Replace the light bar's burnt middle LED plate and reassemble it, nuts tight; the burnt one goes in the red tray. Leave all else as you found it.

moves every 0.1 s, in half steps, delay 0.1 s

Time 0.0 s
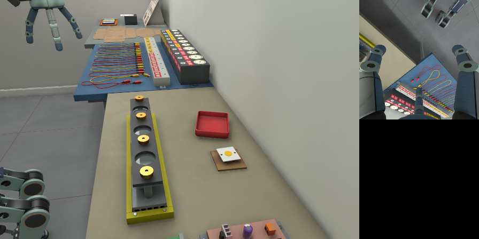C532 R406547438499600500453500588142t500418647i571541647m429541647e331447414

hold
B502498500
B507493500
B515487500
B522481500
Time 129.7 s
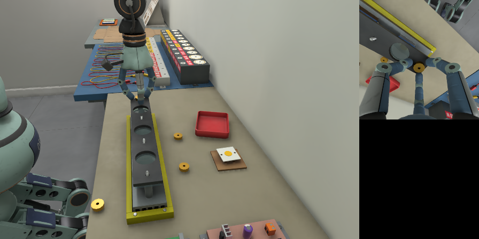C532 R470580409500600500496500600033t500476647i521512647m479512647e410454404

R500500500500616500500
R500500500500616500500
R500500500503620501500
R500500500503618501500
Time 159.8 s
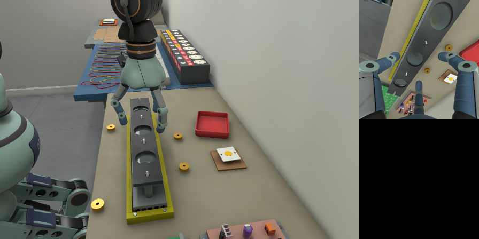C532 R480576372500600500598500518089t500447647i545526646m454526647e416457393

R499512498
R501526497
R502530499
R500528500
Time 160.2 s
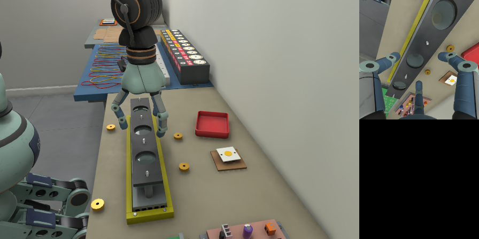C532 R480579372500600500598500518089t500447647i545526646m454526647e418458393

R500520500
R500512500
R500506500
hold
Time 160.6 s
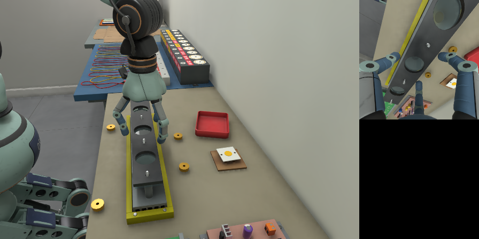C532 R480583372500600500598500518089t500447647i545526646m454526647e421459392

hold
Rt500505500i496497500m504498500
hold
Rt500505500i496497500m504498500
Ri496498500m504498500
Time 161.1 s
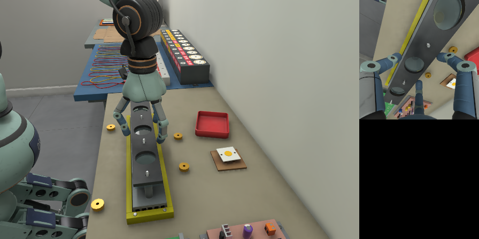C532 R480583372500600500598500518081t500452647i542524646m458524647e421459392

Rt500509499i489494499m511494499
Rt500504499i495497499m505497499
Rt500499500i501501500m499501500
Ri504502500m496501500
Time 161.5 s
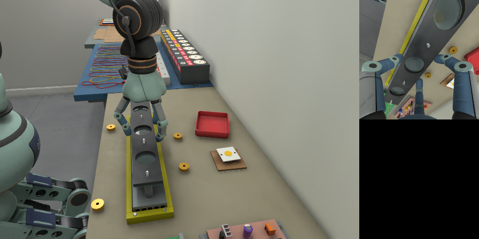C532 R480583372500600500598500518073t500454646i538522646m462523646e421459392

Rt500501500i503501500m497500500
Ri501500500m499500500
Rt500504500i494496500m506496500
Rt500510499i487492498m513492498
Rt500516497i480488495m520488495
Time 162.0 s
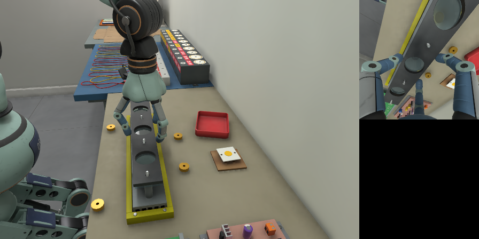C532 R480583372500600500598500518075t500454647i539523646m461523647e421459392

Rt500517496i482488495m519488494
Rt500513497i492492498m509491497
Rt500509499i501494500m499494500
Rt500508499i502494500m497493500
